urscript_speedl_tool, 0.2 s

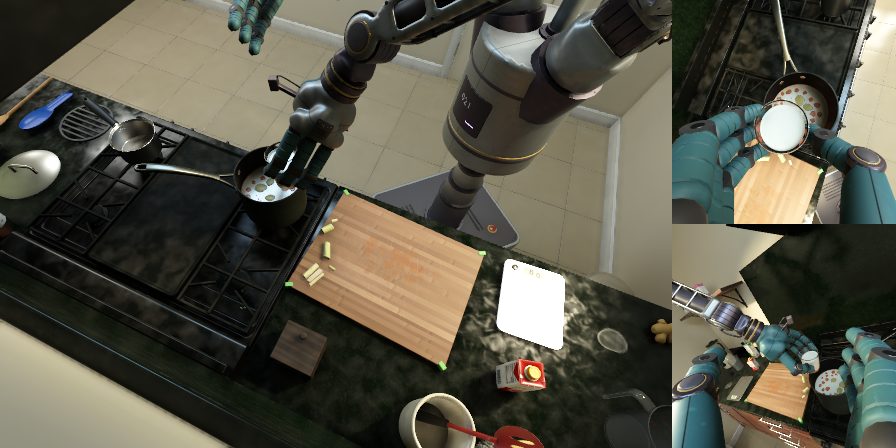R -93 450 783, 5 12 -99, -90 44 0, 202, tips 0 -119 232, 37 116 235, 0 116 235, -37 116 235. L -98 670 548, -49 87 -6, 9 12 99, 68, tips 0 46 231, 37 -44 234, 0 -51 234, -37 -37 234. Camera 1858, 2 87 49, 100 -2 0

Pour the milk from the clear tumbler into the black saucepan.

speedl(in_tool([0.000, 0.000, 0.000, 0.00, 0.00, 0.00]), a=5) # right
rq_move(0) # right
set_thumb([0.000, 0.000, 0.000]) # right
set_index([0.000, 0.000, 0.000]) # right
set_middle([0.000, 0.000, 0.000]) # right
set_ring([0.000, 0.000, 0.000]) # right
speedl(in_tool([0.000, 0.000, 0.000, 0.00, 0.00, 0.00]), a=5) # left
rq_move(187) # left
set_thumb([0.000, 0.000, 0.000]) # left
set_index([0.000, 0.000, 0.000]) # left
set_middle([0.000, 0.000, 0.000]) # left
set_ring([0.000, 0.000, 0.000]) # left
